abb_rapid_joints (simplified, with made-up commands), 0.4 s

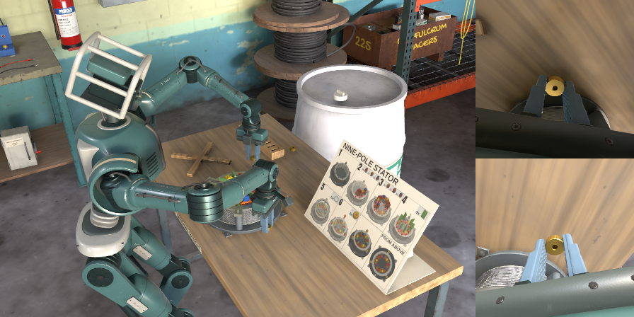R joints 107 42 -115 101 -80 75 -89, 470 -200 87, 1 0 -100, -59 -81 -1, 24. L joints 111 41 -120 97 103 -72 104, 485 212 90, 1 0 -100, 81 -59 1, 24. Torso joints 381. Base. Camera 279 -1450 1130, 7 85 -53, 99 -12 -5
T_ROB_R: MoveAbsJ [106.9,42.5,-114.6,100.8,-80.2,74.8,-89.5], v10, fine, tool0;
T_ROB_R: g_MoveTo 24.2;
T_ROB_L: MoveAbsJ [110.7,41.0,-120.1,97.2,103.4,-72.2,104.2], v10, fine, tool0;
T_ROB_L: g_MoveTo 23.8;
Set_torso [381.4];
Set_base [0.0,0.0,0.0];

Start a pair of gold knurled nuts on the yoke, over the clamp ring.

T_ROB_R: MoveAbsJ [109.5,39.9,-108.7,109.1,-77.9,79.7,-123.8], v200, fine, tool0;
T_ROB_R: g_MoveTo 0.0;
T_ROB_L: MoveAbsJ [119.0,40.8,-117.8,118.7,106.1,-72.8,129.1], v300, fine, tool0;
T_ROB_L: g_MoveTo 0.5;
